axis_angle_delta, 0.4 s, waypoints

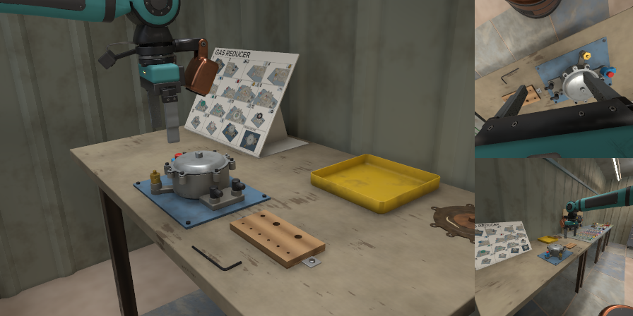R 590 -141 181, 0 0 -100, 31 95 0, 110. Base. Camera 194 -791 383, 62 70 -34, 74 -68 -5

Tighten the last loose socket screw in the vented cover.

position: -0.2 -0.1 0.5; rotation: -0.37 0.93 0.05 0.1
base: 0.0 0.0 0.0
